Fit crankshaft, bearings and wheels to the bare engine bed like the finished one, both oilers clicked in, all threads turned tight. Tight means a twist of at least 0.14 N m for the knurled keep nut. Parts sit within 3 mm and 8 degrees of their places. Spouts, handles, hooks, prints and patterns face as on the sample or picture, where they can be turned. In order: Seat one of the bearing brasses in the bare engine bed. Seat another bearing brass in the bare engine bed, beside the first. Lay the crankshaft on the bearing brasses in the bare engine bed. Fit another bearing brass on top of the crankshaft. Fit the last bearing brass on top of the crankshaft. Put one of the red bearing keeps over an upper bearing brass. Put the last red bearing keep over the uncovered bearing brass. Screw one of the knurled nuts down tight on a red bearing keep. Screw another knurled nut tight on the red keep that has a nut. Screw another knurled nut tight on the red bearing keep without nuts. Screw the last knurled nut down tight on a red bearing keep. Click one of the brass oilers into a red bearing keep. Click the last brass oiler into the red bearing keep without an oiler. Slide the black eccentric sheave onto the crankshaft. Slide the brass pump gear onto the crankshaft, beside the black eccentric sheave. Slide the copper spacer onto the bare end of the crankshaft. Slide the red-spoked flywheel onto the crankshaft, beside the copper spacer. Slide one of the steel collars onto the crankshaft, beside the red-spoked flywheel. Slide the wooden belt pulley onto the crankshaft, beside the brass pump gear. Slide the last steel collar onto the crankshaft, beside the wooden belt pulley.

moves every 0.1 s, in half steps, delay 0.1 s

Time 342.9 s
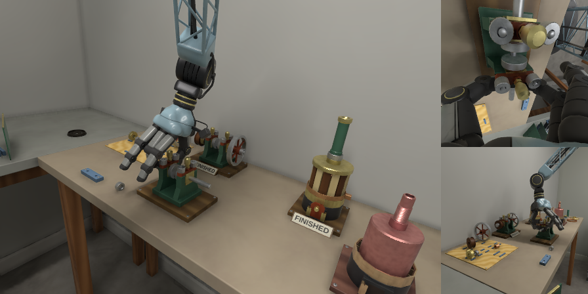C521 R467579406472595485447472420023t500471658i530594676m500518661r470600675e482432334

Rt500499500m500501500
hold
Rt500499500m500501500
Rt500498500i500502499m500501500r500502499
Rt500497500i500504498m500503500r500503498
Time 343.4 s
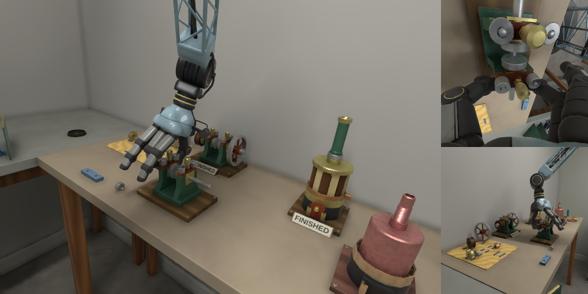C521 R467579406472595485447472420027t500470658i530594676m500520661r470600675e482432334

Rm500503499
Rt500499500i500507497r500506497
Rt500502500i500513493m500503499r500514491
Rt500501500i500516491m500505500r500515490
Rt500500499i500515490m500505500r500511492
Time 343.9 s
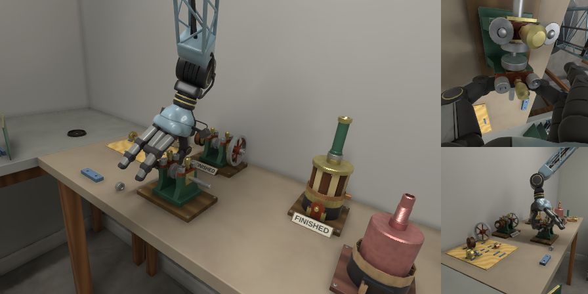C521 R467579406472595485447472420031t500468658i530600673m500523660r470606671e482432334

Rt500500499i500512491r500510492
Rt500501500i500510493r500507494
R498488501t500499500i500508494m500503499r500505495
R496468502m500502500
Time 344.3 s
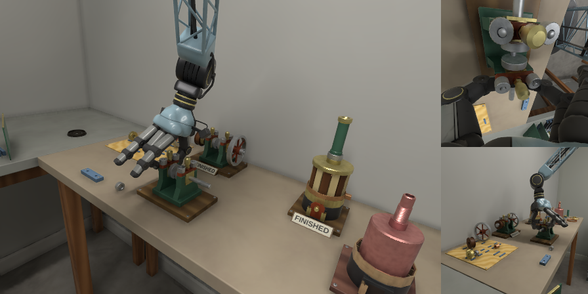C521 R467579406472595485447472420035t500469657i530618662m500528660r470621661e482432334

R487454518t500498500m500503500r500503497
R472452545501500497500t500495500i500503497m500505500
R459464572502500495500t500495501m500505500r500505496
R449482591503500494500r500505496
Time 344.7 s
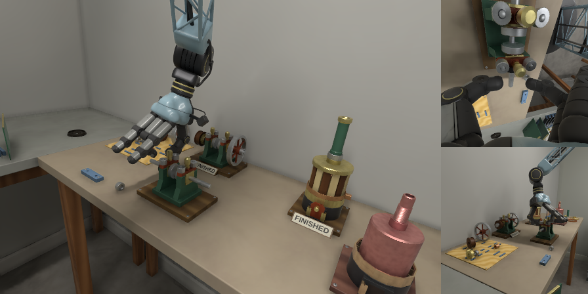C521 R465572408473595486446472420039t500468657i530621660m500530660r470621661e478428334

R447496599505502493500r500503497
R447502599505502493500
R446504597506500490500i500504496
R446508597506500490500r500503497
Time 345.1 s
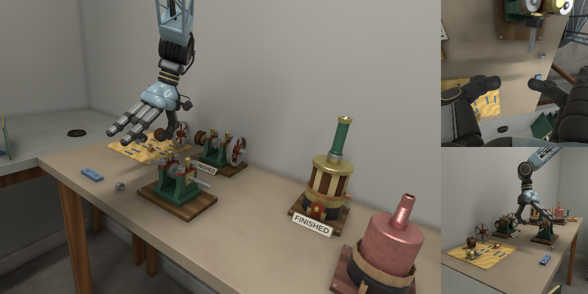C521 R455569428477597488445477420047t500464658i530622660m500534660r470624658e472429349

R446510597506500490500
R447512596508500489500i500503497
R447512596508500489500
R446514597506500490500
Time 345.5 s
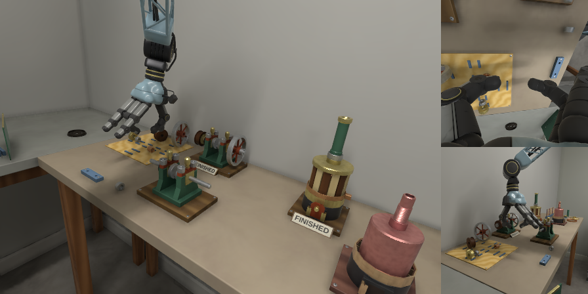C521 R442571452485599492443485419048t500463658i530621660m500535660r470622659e463434365

R447516599506500490500
R447520596508500489500i500503497
R447520595508500489500
R449524596507500492500
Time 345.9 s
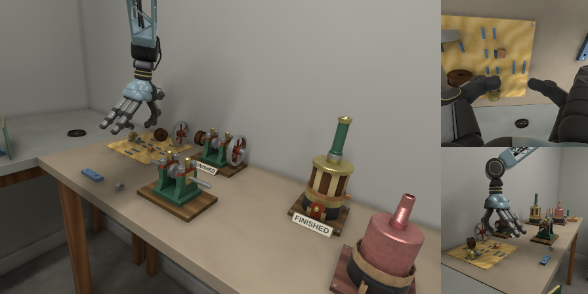C521 R431574473492600495442492419048t500463658i530621661m500535660r470622659e453442381

R451526590507500492500i500503497
R459530579505502493500
R467528561504500495500i500503497
R480530543504500495500i500503497
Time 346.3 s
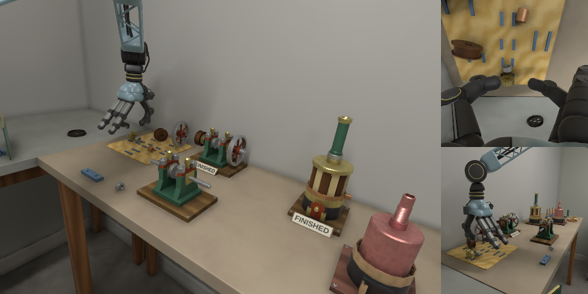C521 R421579490497600498442497419048t500463658i530619662m500535660r470622659e441453395

R492522523i500503497
R497510506i500503497
R500502500
hold
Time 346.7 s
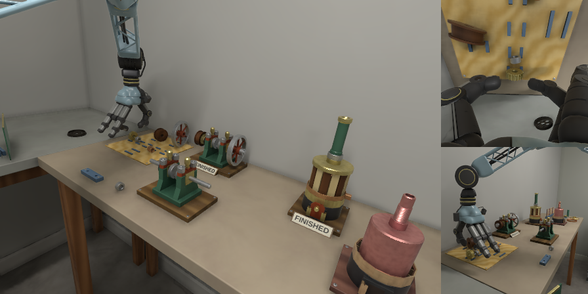C521 R417584499500600499441499419048t500463658i530617664m500535660r470622659e437459400

hold
R497518499i500506495
R495534498
R496544500500498500500
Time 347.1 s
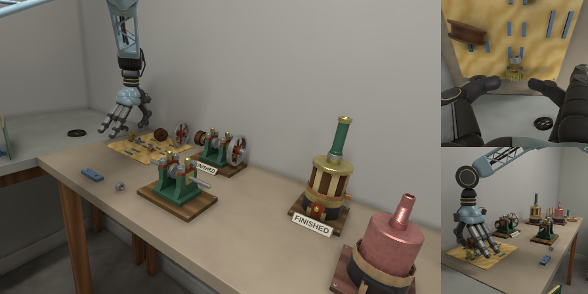C521 R417586498500600500442500419048t500463658i530616664m500535660r470622659e437459400

R498540501t500501500i500507493m500498500r500502498
R501528497t500504500m500495500
R502514499
R500504500m500495500r500503497
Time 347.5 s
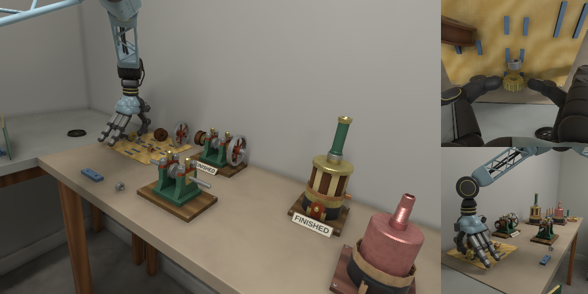C521 R416594498500600500442500418045t500464658i530619662m500533660r470622660e437464402

R500504500t500503499m500495500
Rt500506499m500495500
Rm500495500
Rt500501499i500505495m500497499
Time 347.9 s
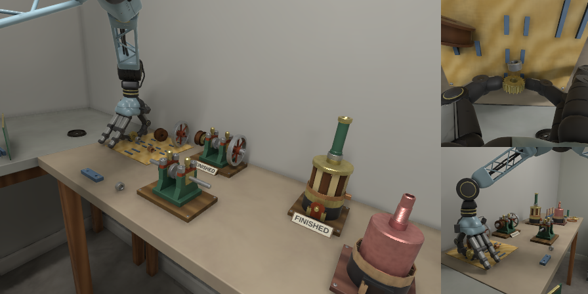C521 R416595498500600500442500418037t500467658i530619662m500528660r470621660e437464403

Rt500504498i500502498m500491496r500501499
Rt500508497i500498501m500485493r500497503
R500496500t500509496i500495504m500485492r500493505
R500494500t500511496i500495504m500484493r500492506
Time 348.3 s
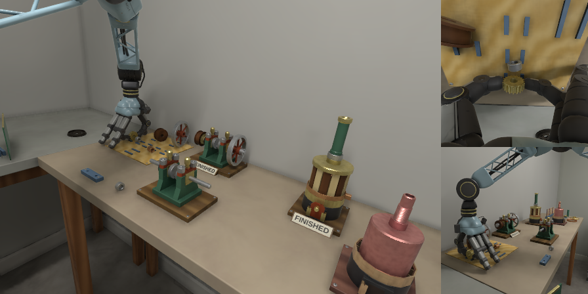C521 R416595498500600500442500418033t500469658i530615665m500525660r470618663e437464403

R500490500i500496502r500492506
R500486500i500497502r500492505
R500472500
R502456495i500494504r500496502
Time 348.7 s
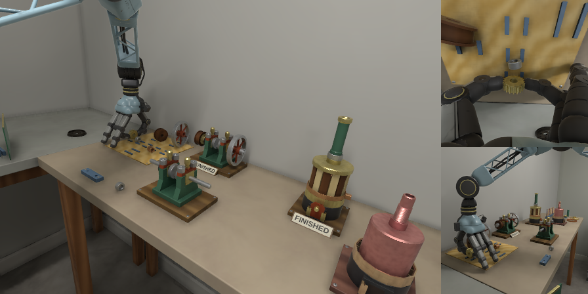C521 R416593498500600500442500418032t500470658i530609669m500525660r470608670e437463402

R512448471i500496503r500494503
R523448442r500493504
R533458418
R538472407i500502499r500495503
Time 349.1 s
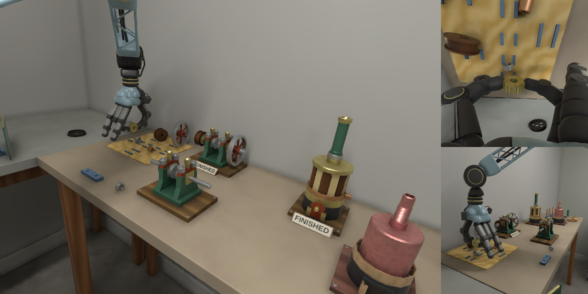C521 R420582490500600500442501418032t500470658i530606672m500525660r470601674e439453396

R540484401
R540488401
R542490400
R542492400
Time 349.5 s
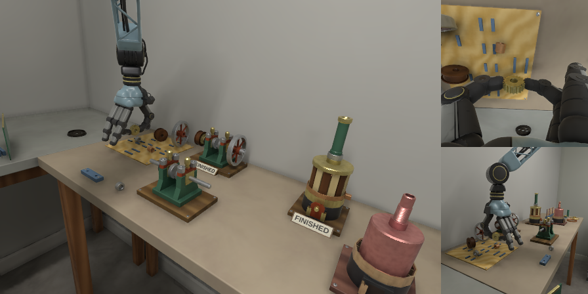C521 R428579469500600501442501418032t500470658i530606671m500525660r470597676e446438382

R542494400
R543496402
R544498401
R544500401
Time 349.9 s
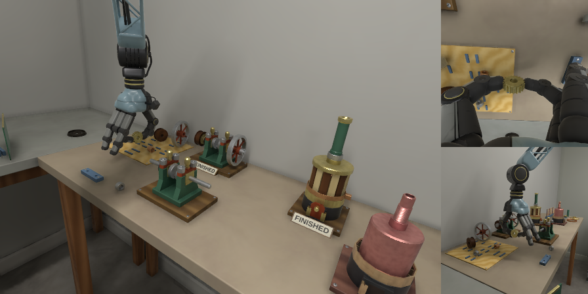C521 R436578450500600501442501418032t500470658i530606671m500525660r470597676e451428368

R545500403
R546502405
R544506413
R540508426
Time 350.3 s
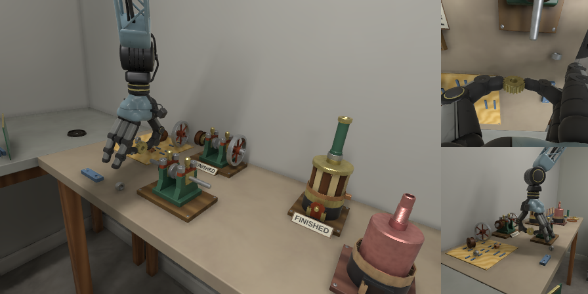C521 R447579427500600501442500418032t500470658i530606671m500525660r470597676e454420355

R533510448
R525510466
R514508483
R504502495
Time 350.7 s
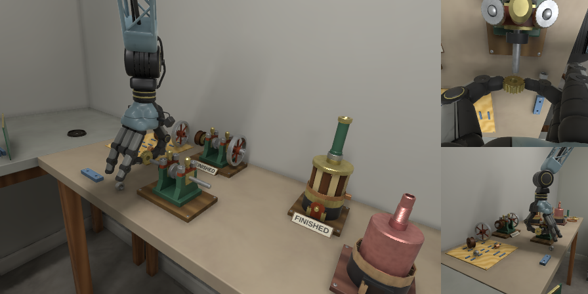C521 R453580417500600500442500418032t500470658i530606671m500525660r470597676e457418348

hold
hold
R501500497
R504500495500498500500
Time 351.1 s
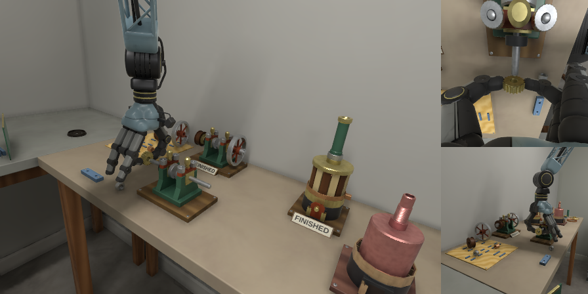C521 R453581416500600500442500418032t500470658i530606671m500525660r470597676e457418348

R508500493
R510500493
R510500493
R510500493
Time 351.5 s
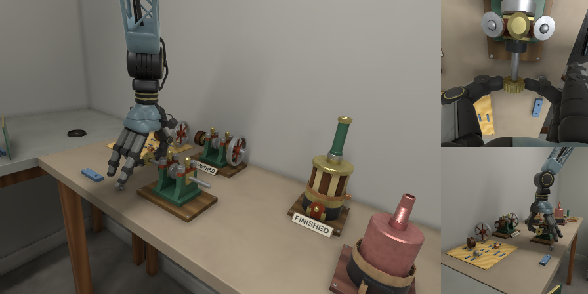C521 R455581415500600500443500418032t500470658i530606671m500525660r470597676e458418347

R510498493
R510498493
R510500493
R510500493
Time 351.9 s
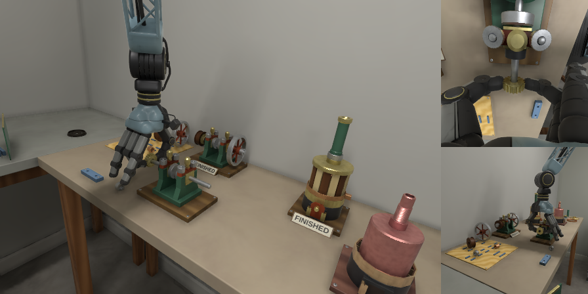C521 R457581413500600500443500418032t500470658i530606671m500525660r470597676e459418346

R510498493
R510498493
R510500493
R510500493
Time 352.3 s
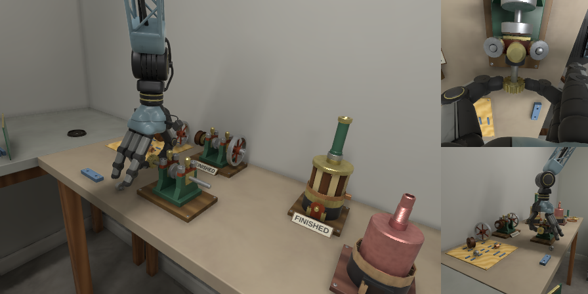C521 R459581412500600500443500418032t500470658i530606671m500525660r470597676e460418345

R510498493
R510498493
R510500493
R510500493
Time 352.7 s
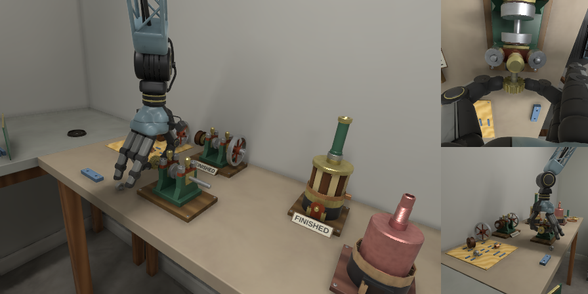C521 R461581411500600500443500418032t500470658i530606671m500525660r470597676e461418343

R510498493
R510498493
R510500493
R510500493
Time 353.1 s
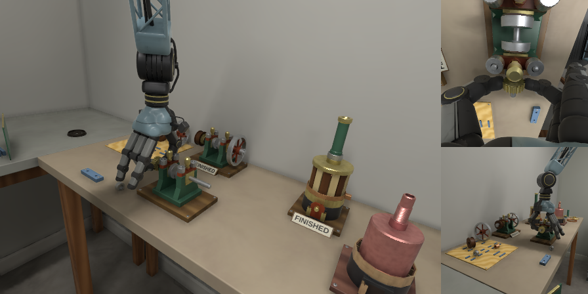C521 R463581409500600500443500418032t500470658i530606671m500525660r470597676e461418342

R510498493
R510498493
R510500493
R510500493
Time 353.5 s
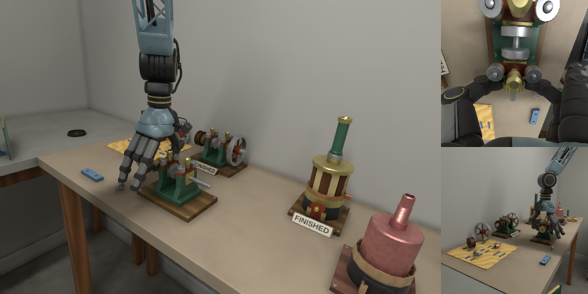C521 R465581408500600500443500418032t500470658i530606671m500525660r470597676e462418341

hold
hold
hold
R502500499t500508497m500488496r500500499
Rt500503499i500501500m500496499r500500499
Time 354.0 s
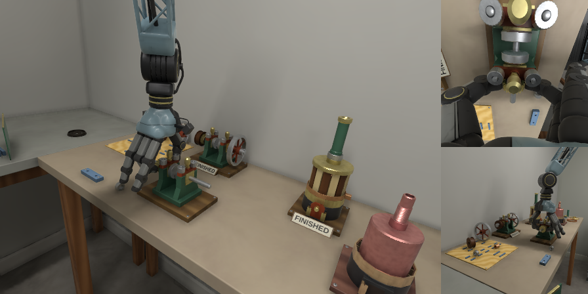C521 R466581407500600500443500418032t500470658i530606671m500525660r470597676e463418340

Rt500499500m500499500r500501500
Rm500500499r500501500
Rt500499500i500500501m500500499
Rt500499500i500498502m500501500
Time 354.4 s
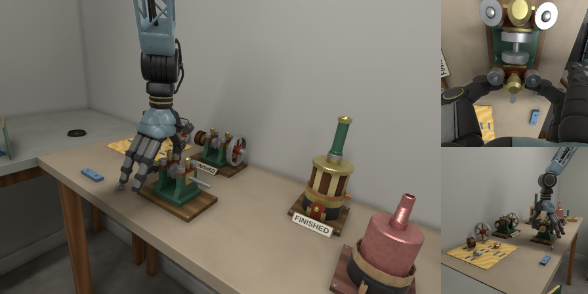C521 R466581407500600500443500418035t500468658i530606671m500527660r470598675e463418340

Rt500497500i500499501m500502500
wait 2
Rt500499500i500507495m500502500r500509495
R500496500t500501500i500512492r500516490
R498480501t500498500i500509494m500505500r500520487
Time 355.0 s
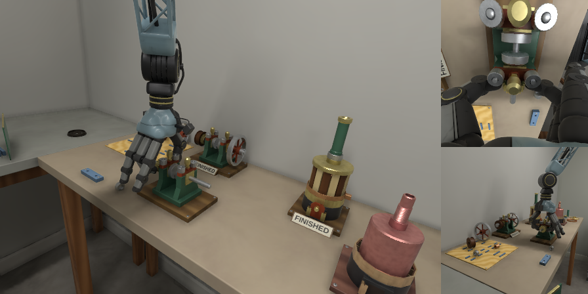C521 R466581407500600500443500418040t500466658i530606672m500529660r470599675e463418340

R494462506t500504500i500516487m500498500r500520485
R487446523499502498500t500502500m500498500
R481442544498504496500t500505499i500508493m500494498r500505496
R473458572496506497500t500502500i500504496m500499500r500503498
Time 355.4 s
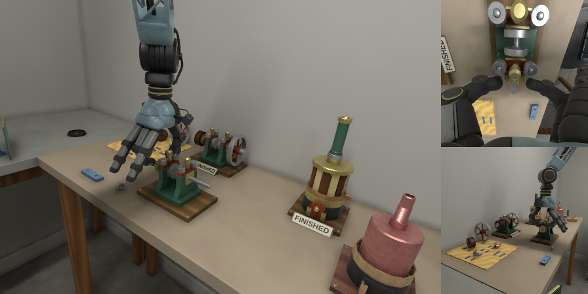C521 R465574409500600500442500418039t500467658i530620661m500530660r470622659e460414337

R467478590496506497500t500501500
R465496599495506496500t500503499i500499501m500495498r500498502
R463504600495508496500t500501500i500501499m500499500r500499500
R463508600494510494500i500501500m500499500r500501499
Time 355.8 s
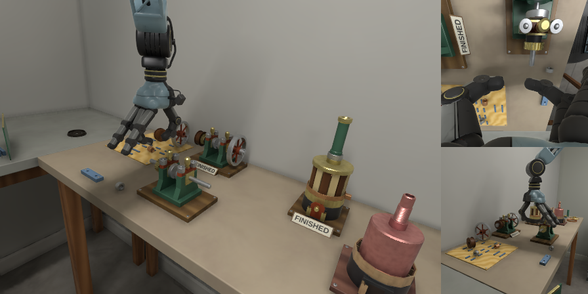C521 R459568424502600498439499420035t500469658i530624657m500528660r470624657e456416348

R465514599496510493500t500504499i500497503m500494499r500499500
R464520597496508493500t500501501i500501500m500500501r500503497
R465524596497508495500t500502500i500499500m500498500
R466532593499508494500t500500501i500502498m500503501r500503497
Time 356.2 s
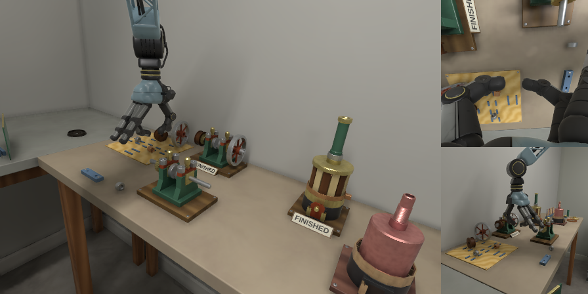C521 R451571448506599492433498425028t500472657i530623658m500523659r470619662e452426366

R468540588499508494500i500502498r500503497
R472548574499506494500
R480552556498504496500r500507494
R488548533501502497500
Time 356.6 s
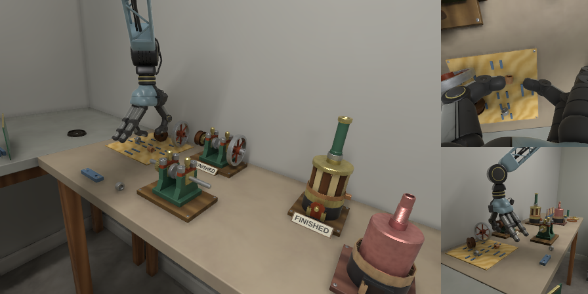C521 R444579467510599489429499430030t500472658i530622659m500526660r470618663e446440383

R496538514501502497500r500505496
R499522503r500503497
hold
hold
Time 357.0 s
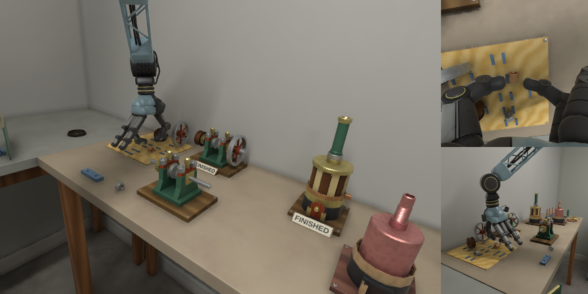C521 R442587471511599488428499431030t500472658i530623659m500526660r470624658e445447390

hold
R498504501514498504500
R496508502526498506500
R499510498526498506500
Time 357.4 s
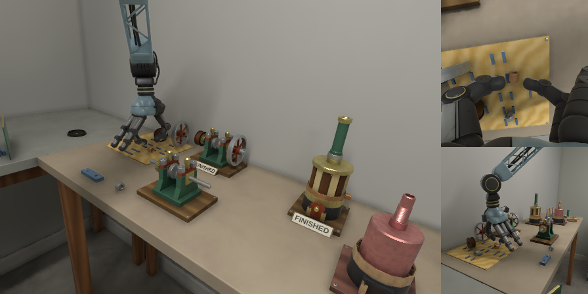C521 R442588472510599492428502430030t500472658i530623659m500526660r470625657e445446388

R499516498519500506500
R500524500509500504500
R501526497t500502500i500502498m500499501
R500520500t500505500m500495501
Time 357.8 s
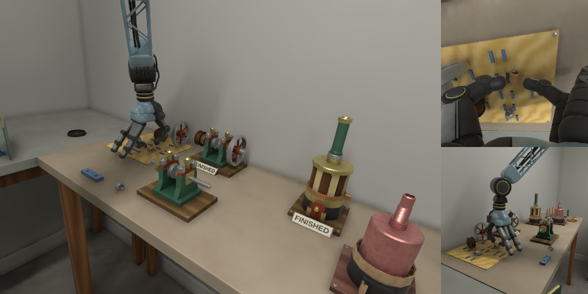C521 R442592472507600506428509431030t500472658i530623659m500526660r470625657e448443385

R500512500m500495500
R500506500t500504500m500494500
Rt500503500m500494500
R500502500t500503500m500495500
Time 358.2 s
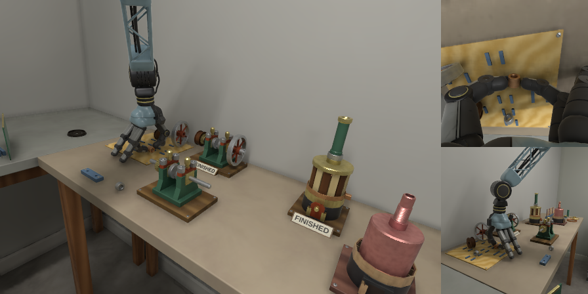C521 R442595472506600506428509431021t500476658i530622660m500521660r470625657e448445386

Rt500503500m500494500
Rt500499499m500499499
Rt500501498i500502499m500496497r500497502
Rt500503497i500498502m500494496r500493506
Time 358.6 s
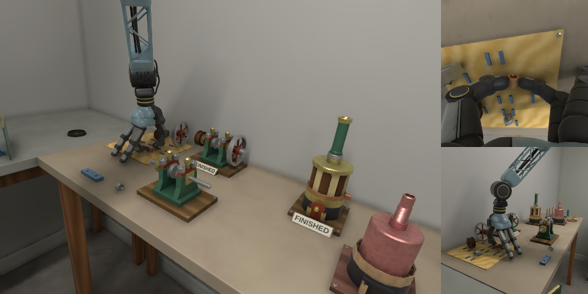C521 R442595472506600506428509431015t500478659i530622660m500517661r470625657e448445386

R500498500i500493506m500493496r500493506
R500494500t500504498m500494497r500492506
R500490500t500505498i500492506m500493497r500492506
R502486499i500492506r500492506
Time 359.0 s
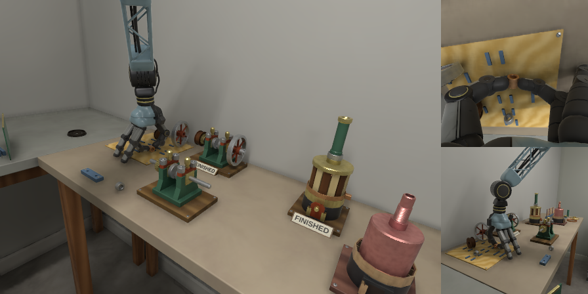C521 R442594472506600506428509431014t500478657i530616664m500516659r470616664e448445386

R502472499r500492505
R501452497500502500500i500494504r500492505
R509428486501518502500i500497502r500492505
R522414472502536504500r500492505
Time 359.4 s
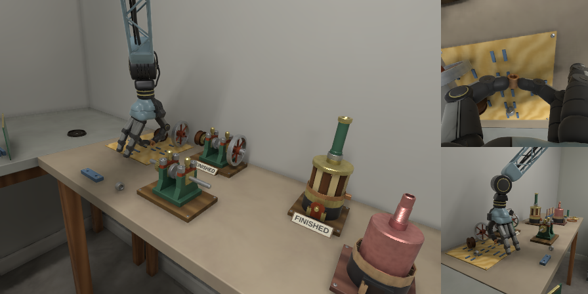C521 R442587471506600506427509432014t500478657i530608670m500516659r470606670e448441383

R540420451502550504500i500498501r500492504
R553434435503558505500
R560450422501564506500r500496502
R566460417501570506500i500497501r500497501
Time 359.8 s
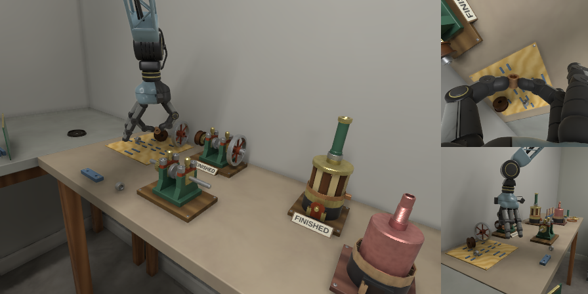C521 R451571460506600506407507465014t500478657i530606672m500516659r470598675e447427371

R568470416501574506500
R567478414500576504500i500496502r500498501
R569484413500578504500i500494503
R569486413500582504500
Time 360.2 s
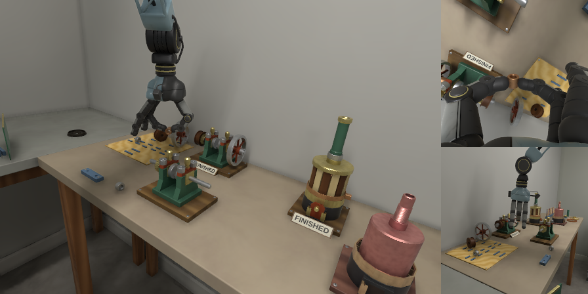C521 R466565441505600505402504521014t500478657i530602673m500516659r470595676e445417358

R570490410500584504500
R568494411500584504500i500497501
R568498411500582504500
R570500410500582504500i500497501
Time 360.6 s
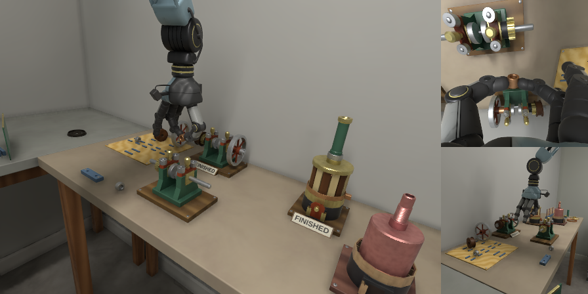C521 R481563422504600503434500575014t500478657i530596676m500516659r470595676e444410349

R567502409497580504500
R565506410497580504500
R565512410499576503500
R565516410498572501500
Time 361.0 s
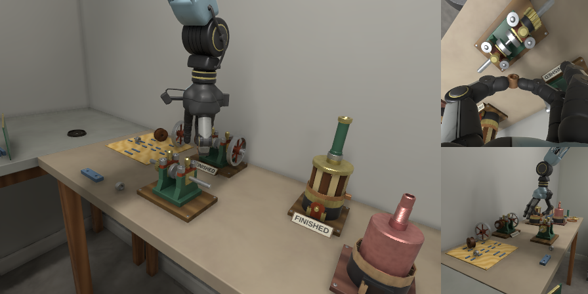C521 R493564405502600501481499598014t500478657i530595676m500516659r470595676e444408344

R563522410498568501500
R555530412498564501500
R535542426498554501500
R514552449498544501500
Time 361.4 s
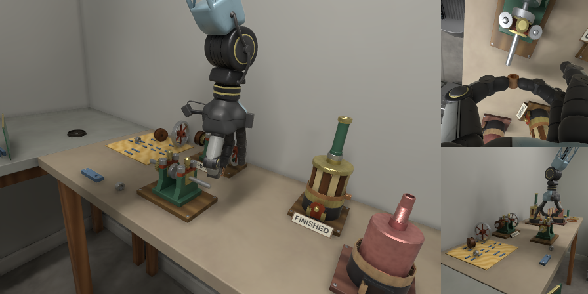C521 R507570384501600500538500592014t500478657i530594676m500516659r470595676e449409341

R490546481498532501500
R477532503499520498500
R482516509499510498500
hold
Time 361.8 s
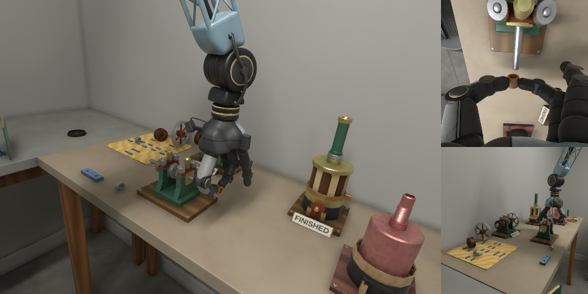C521 R505578380500600499557500582014t500478657i530594676m500516659r470595676e452413345

hold
hold
hold
R497500504503500501500
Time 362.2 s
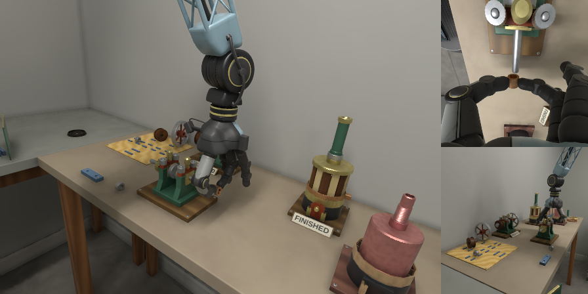C521 R505579380500600499558501582014t500478657i530594676m500516659r470595676e452413346

R497500506
R493500508
R491500509
R490500507
